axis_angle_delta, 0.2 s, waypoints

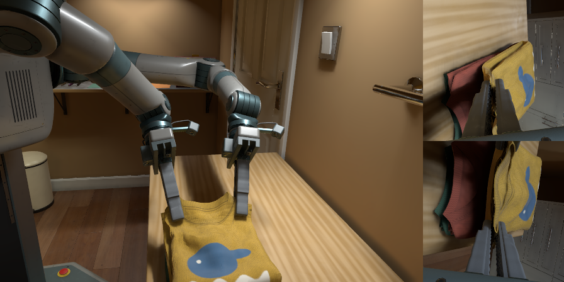R 605 46 867, 59 -45 -67, 44 -52 73, 9. L 706 130 868, 33 -67 -67, 43 -52 73, 8. Base. Camera 919 -379 1215, -46 82 -34, 86 50 3

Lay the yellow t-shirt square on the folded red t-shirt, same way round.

right position: -0.3 0.2 -0.6; rotation: -0.76 -0.65 0.00 1.1; gripper: 0.8
left position: -0.3 0.3 -0.5; rotation: -0.77 -0.64 -0.01 1.1; gripper: 0.4
